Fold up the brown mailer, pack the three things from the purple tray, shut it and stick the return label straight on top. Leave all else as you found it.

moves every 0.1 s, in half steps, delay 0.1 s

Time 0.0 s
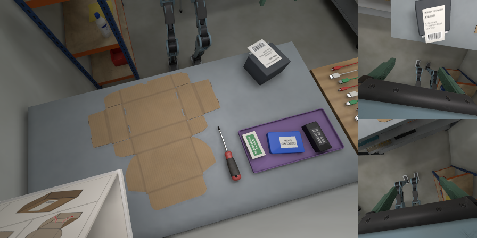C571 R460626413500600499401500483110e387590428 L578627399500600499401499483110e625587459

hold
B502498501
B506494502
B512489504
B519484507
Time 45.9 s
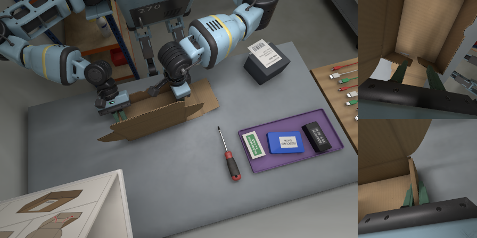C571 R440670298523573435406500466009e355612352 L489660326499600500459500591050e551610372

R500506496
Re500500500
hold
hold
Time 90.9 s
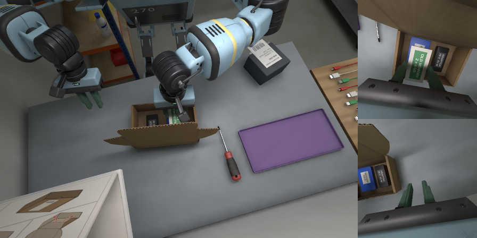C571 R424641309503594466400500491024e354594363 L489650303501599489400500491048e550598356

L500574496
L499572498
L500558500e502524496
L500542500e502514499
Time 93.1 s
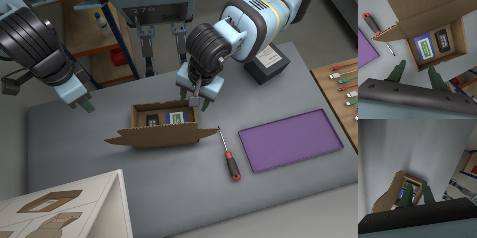C571 R434613297499599489439508579024e381580354 L504632307489598487415497553059e568595363

R531508445511552491500 L535460466495558503500
R526508452508542490500 L524472463497550502500
R522506457506536491500 L519476459496546500500
R517506468504528495500 L519476452494544502500
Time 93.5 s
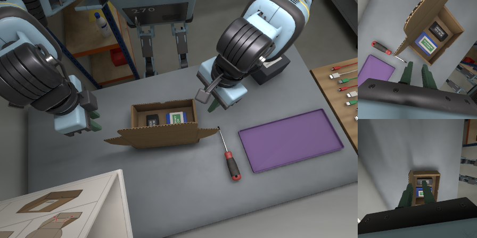C571 R441614285504600498476503597024e400583349 L512623300481598491447497585024e567595364

R513504475503520498500 L519476448494546502500
R508502483502514499500 L517478449496544500500
L514482458496536500500
L509488473497524499500
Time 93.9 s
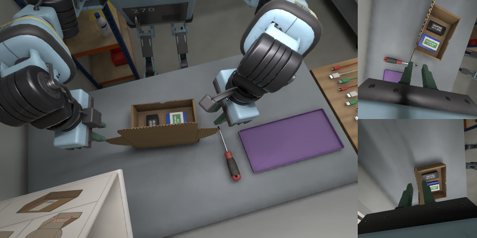C571 R444615280507600501493500600024e419588348 L516618290476597496479499598024e555593359

L504494488497512499500
hold
R502500499
hold
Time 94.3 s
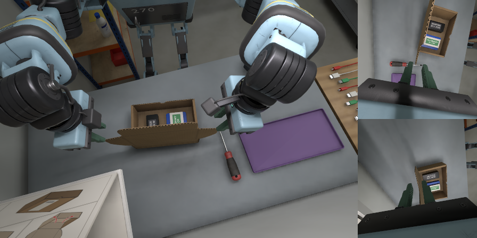C571 R444615280507600501493500600024e419588348 L517616286475597497490501600024e548592357

hold
R500514500 L493514500
R502532503 L488530500
R502550503 L484548501e522520498
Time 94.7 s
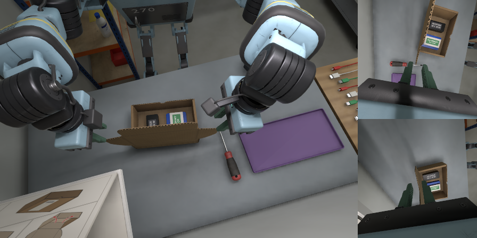C571 R444616279507600500493500600024e417588348 L517617286476597497490501599024e549593357

R503560505 L481556500
R505552504 L487552501
R503538501499502498476 L490536499501500502476
R502518499 L496518500
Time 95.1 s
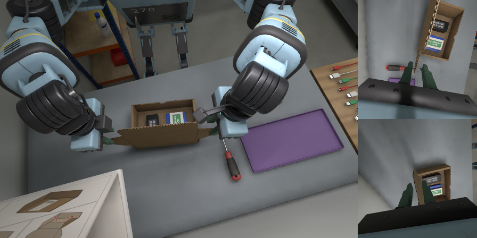C571 R445628280507600500493500600024e404591346 L514629286476597497490501599024e554598357

hold
R501500502
hold
R502500503502510499500 L499500503500490500500
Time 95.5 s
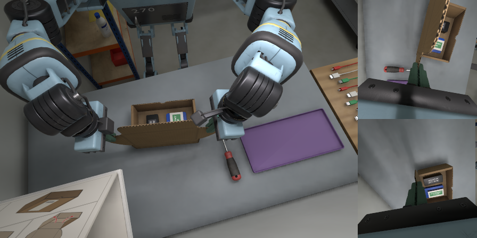C571 R445630280507600500494501600002e403592345 L513631286475597497490500599002e554600357

R503500508502524499500 L497500507500476500500
R503500512500540500500 L496500512500458500500
R505500518500554500500 L494500516500444500500
R507500519502562499500 L490500518501440502500e535490518
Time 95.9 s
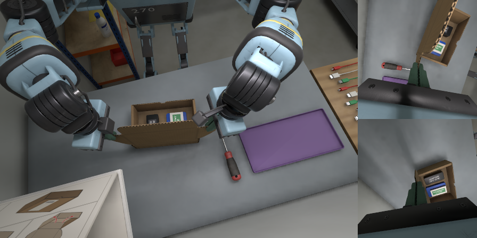C571 R445630282507600499511501599002e400591346 L513631288476597492472501596002e559600358

R509500518502564499500e487482506 L489500516501438502500
R511500517502564499500e491480508 L485498514501438502500
R512500516503564501500 L483498514501438502500
R514500515501564502500 L481498512503438501500
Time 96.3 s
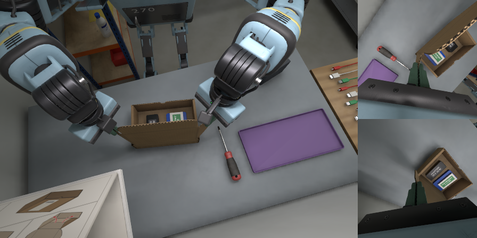C571 R446630285506600495555500583002e395587348 L511631291482597482431501573002e565597362

R516500514500562500500 L480498510501438502500
R518500513502562499500 L479500508501438502500
R521500510502564499500 L478498507501438502500e476478496
R521500508502564499500 L479498504501438502500e470478493
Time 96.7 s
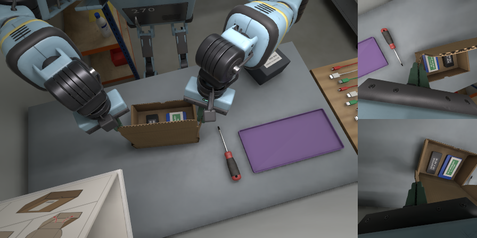C571 R449630288503600493588500548002e396585349 L507631293492597476405501532002e563595362

R520502506499560498500 L477500505499440503500e473484496
R516506514489552498500 L479504511490450504500
R512512523478540495500 L480510520478462502500
R506520532468522494500 L486516530468478502500
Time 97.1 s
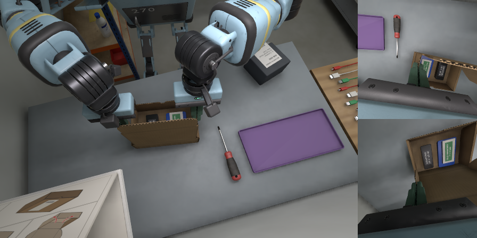C571 R453631290501599489600500505002e397581350 L504631295503596471401500488002e559591361

R500524538462508496500e434482523 L489520535462492500500
R499528539459502495500e433504514 L491524539458500498500
R499536539455500496500e438522507 L491532539455502496500
R498544542447500496500e452526502 L491540541449502495500
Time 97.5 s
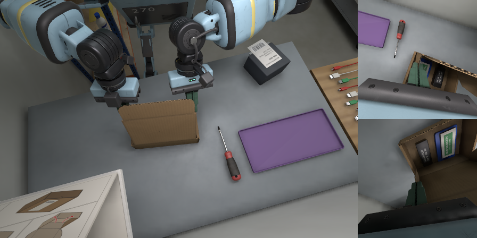C571 R453634298502592460600496495002e384578355 L502635302509583445403495477002e567590365

R498550542446498497500e475524497 L493548540447502496500
R499554536446496497500 L494552535445504495500
R497558528444494502500 L497556528446508489500e476544473
R496558524445490507500 L498558523447510484500e462548467
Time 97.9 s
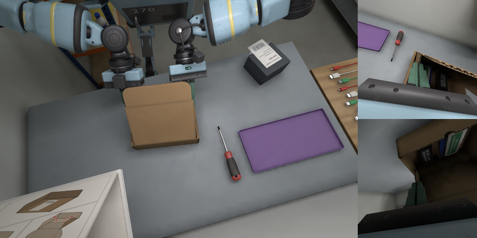C571 R452644306505566425600491498002e377583354 L501645310512552415402491481002e569595364

R499548517455490507500 L499550517457508485500e459548469
R502534511468494506500 L498536511469506489500
R502512503489496505500 L498516504488504493500
R504494500505496504500 L497498499507504496500
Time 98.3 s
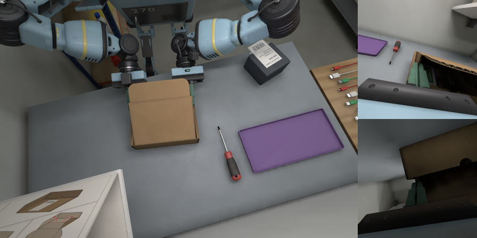C571 R451654310507536407600496506002e384592348 L502654314511519402401495488002e562604358

R504478495520496506500 L498482497522504498500
R503470493530496507500 L498474494531504497500
R505472492527496504500 L498474494527504497500e524456523
R504478495517498504522 L497480495518504498522
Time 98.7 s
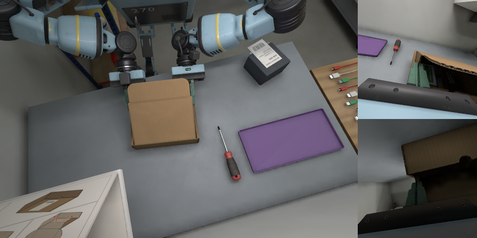C571 R451651309507549413600499507002e380587351 L502651313510532406401498489002e566599361

R504488495507498503500 L496488498509504499500
hold
R502498499 L501498497
R500498500500500500500
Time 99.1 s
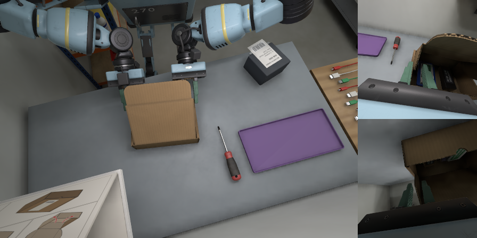C571 R452648308507556417600500509024e378584353 L502649313508540409400499491024e568595364

R499492510507500500500 L499494510507500500500
R498484523517500501500e481500507 L497490525517500501500
R498478530523500502500e474506507 L497484533522500500500
R497480528523500502500 L497486533523500502500
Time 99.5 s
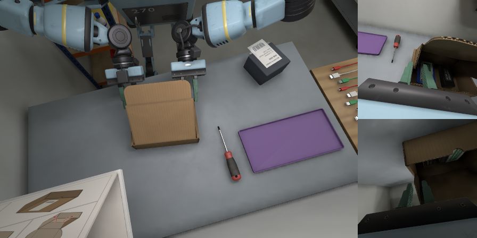C571 R451646311507561421600500509024e376583354 L501647315508546411400499491024e569593365

R497488518514500500500 L500490522515500502500
R500494507 L500496507
hold
hold
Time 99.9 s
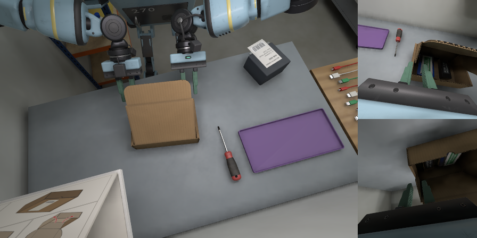C571 R451643315507569428600499509024e373583356 L501645320507555417400499491024e570590367

R485500498 L517498501
R465498497 L538496504e538494526
R442494483 L565492508e563494547
R427490464e421538529 L577482510501504497500
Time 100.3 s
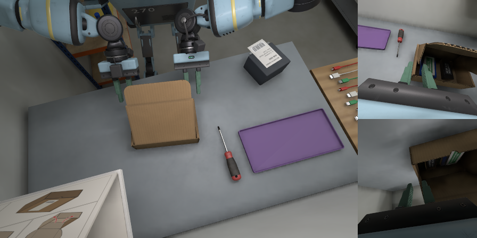C571 R447643314507569428600499509024e369583357 L505645320507556417400500491024e574590370

R425490441 L549452502505524490500e580502573
R433492429501496502540 L510422489509544480500e563504564
R458500439504478502540 L485406484509552477500e538502545
R485508458506458506540 L474404481508556476476e518500524
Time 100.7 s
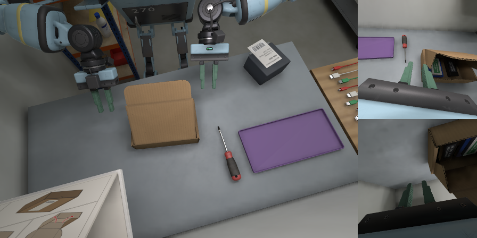C571 R432641303507570428600500510026e355590364 L515635321497558419401507508024e590590384

R505512475505444508540 L461414480508558476500e499488506
R517514489508436509529 L454430477510556475500
R521516496508434509500 L443450474508554476500
R522516498507436507500 L433472474508554479500
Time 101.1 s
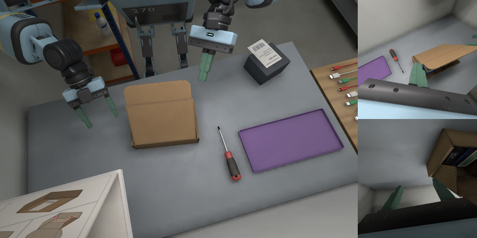C571 R431644296529575440588504547084e349594367 L507616316476567430416522549000e591587386

R524516497505438508500 L429486474509550477500
R527516497506436510500e515542471 L425496472508548479500
R528518499508434509500e523562462 L420504471508548479500
R528520499508430509500e536562456 L417508470508548479500
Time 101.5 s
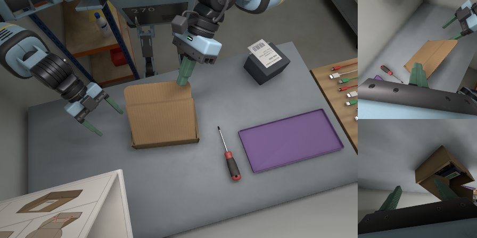C571 R437647296547580463556506583084e350600364 L492612311464577447446529579000e578584376

R528520499509424511500e554544451 L413510468508550479500
R531518499508432509500e564524452 L425508472507544481500
R533520500504448507500e559514462 L446506482506532487500
R533518503502468506500e547510473 L470502491503518493500
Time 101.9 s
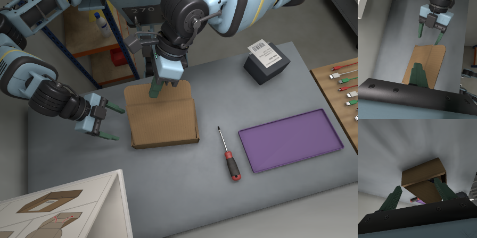C571 R443651295552585496506501600084e361610354 L473614304461586467482529594000e558585363

R534512505 L489498498499506498500
R525512503500498500500
L502498499
R502502499500500500500
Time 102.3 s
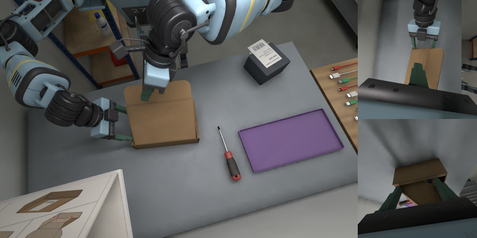C571 R450655296550586504491500600084e369612349 L469614303461588471491528596000e553585361

R500500500
hold
R500506500
R500518500500498500500
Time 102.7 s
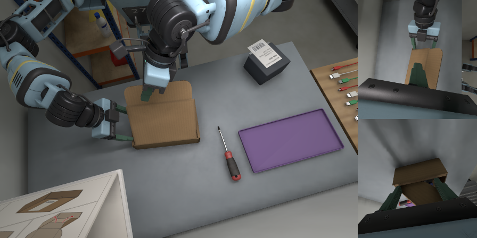C571 R450655296550586504491500600084e369612349 L470614303461587471490528596000e553585361

R503526501 L500508507
R507524500500498500500 L497518518
R507516500 L497534535
R504516502 L495554555
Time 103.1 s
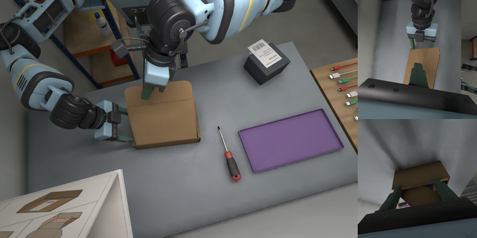C571 R450658296550586505490500600084e369614349 L469617306461587470490528595000e554585361

L495570563497502499500e534510509
L495576563494502499500e530508509
L495580555494500499500e522512505
L496582543494500499500
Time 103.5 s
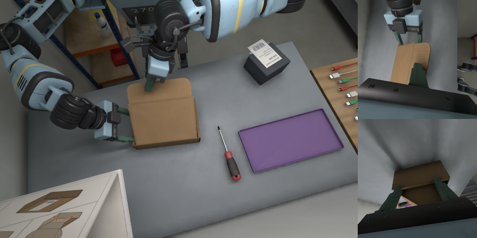C571 R450658296551586505490500600084e369614349 L468632319462587467491531594000e561588363

L499580532494500499500
L498580527494500499500
L498576520493500500500
L499568510491500501500e496526490
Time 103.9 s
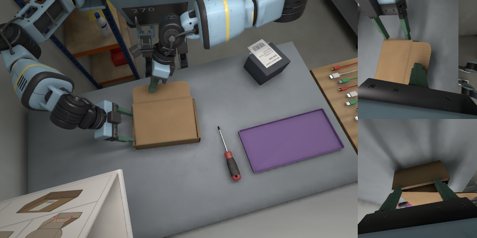C571 R450658296551586505490500599084e369614349 L467650326462585463491537593000e563593362

L500560507490500499500e495520492
L499554510489500498500
L499544506489500498500
L502536499491500496500
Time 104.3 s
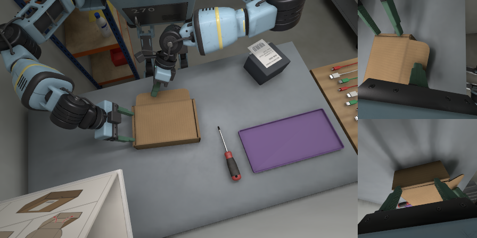C571 R450658296551586505490500599084e369614349 L467661327463581455491545589000e563598360

L502518499499500498500
L501502509510500501500
L498490523523500499500
L498480537537498495500
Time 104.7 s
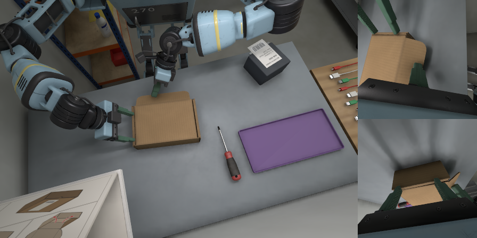C571 R450658296551586505490500599084e369614349 L467663329463582456491544589000e562600360

L498466537545498493500
L497454528547498491500
L498454515541498493500
L499464506528500496500e487488499
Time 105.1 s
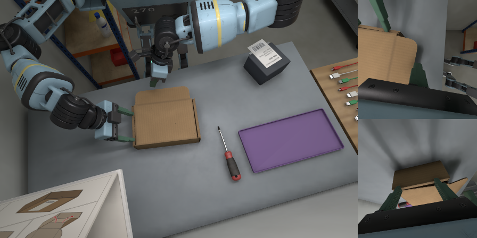C571 R450658296551586505490500599084e369614349 L466655336468593484490514599000e560595360

L500478500516500499500
hold
hold
hold
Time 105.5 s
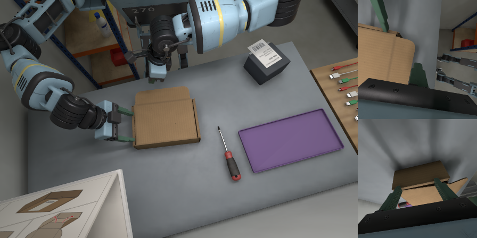C571 R450658296551586505490500599084e369614349 L466651337469595493490504599000e558594360

hold
hold
L501502497
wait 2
L502502499
L503516501502500499500
L501534502
L502554503504500500500
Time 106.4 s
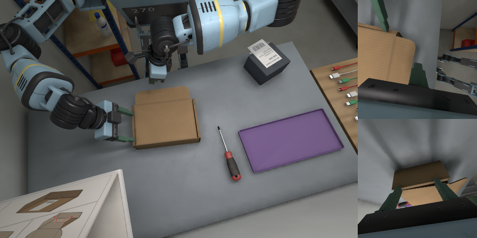C571 R450658296551586505490500599084e369614349 L466653337469595494490504599000e558595359

L504562502506498501500
L505540482
L506506461e496504498
L505476449497500499500
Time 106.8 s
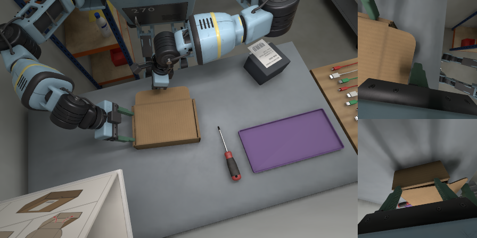C571 R450658296551586505490500599084e369614349 L467663336469595496489501599000e558601358

R504516502 L505460440491500501500
L504466436477500498500
L505478433462498496500
L504488436450498496500
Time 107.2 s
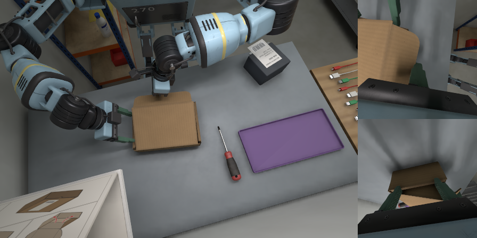C571 R450659295551586504490501600084e369614349 L469657325470595490490508599000e557599358

L502492447448500497500e498472508
L498488489477500498500e501474509
L495478537511500502500e502484506
L494468565528500503500e507486507
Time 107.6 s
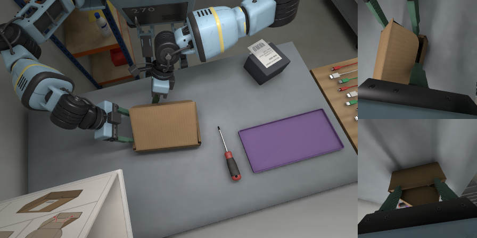C571 R450659295551586504490501600084e369614349 L469655317472589463491536593000e557593360

L494458575530500502500e505482508
L494438561528500503500e505476511
L497418535527500502500
L500408507525500503500
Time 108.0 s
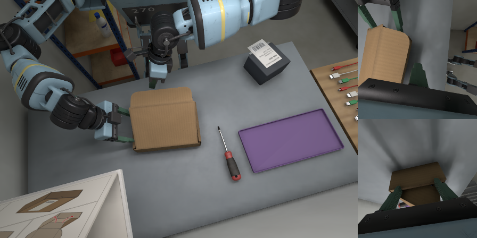C571 R450659296551586504490501600084e369614349 L468645331470594481490516598000e559589362

L503410482523500502540
L508438450517500501540
L508472426513502501540e464508485
L506492432508500502540e470512486
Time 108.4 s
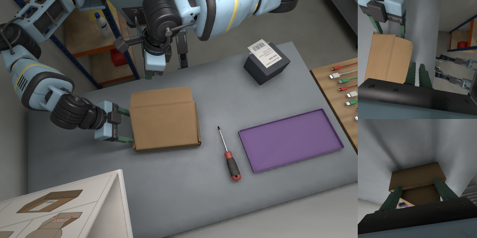C571 R450659296551586504490501600084e369614349 L468627327469595497489500599018e555587361

L504498455504500500530e477510491
L503500479e488502496
hold
L501502497
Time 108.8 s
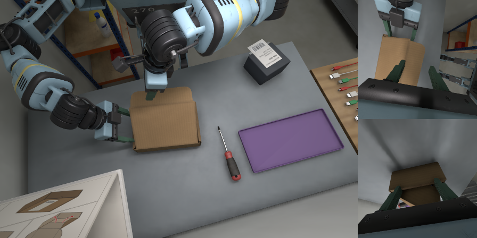C571 R450659296551586504490501600084e369614349 L469626317469595502490495599062e549588359

hold
L499502498498500501500
L501512497491500501500
L500528493483500499500
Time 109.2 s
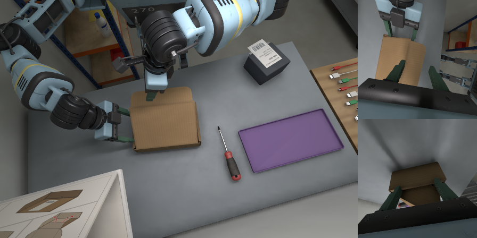C571 R450659296551586504490501600084e369614349 L469626317468595501490496599062e550588359

L501548487469502496500
L502562485459502495500
L501552487458502498500e525496510
L501534487460500497500
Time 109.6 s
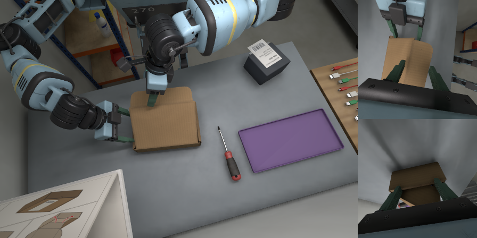C571 R450659296551586504490501600084e369614349 L469636314471594480491518598062e555590360

L501522490459500495500
L501518490460500497500
L501520483471500499500
L503526472487500499500
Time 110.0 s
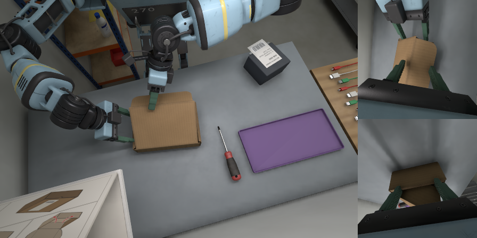C571 R450659296551586504490501600084e369614349 L469642312473584453492547588062e558587362

L505526463512500500500
L505524463532500501500
L504516469533500503500e481522486
L502514477525500503500
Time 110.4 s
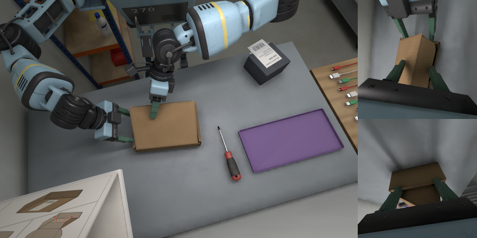C571 R450659296551586504490501600084e369614349 L470647306472586458492542591063e556592360

L502516485524500501500
L502524489523500502500
L501526494
L500524500
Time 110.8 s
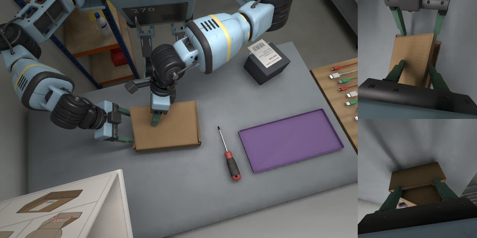C571 R450659296551586504490501600084e369614349 L470650303471592475491524597064e553596357

L500520504
L500520507506500498500
L499518510514500500500
L500518514520500502500
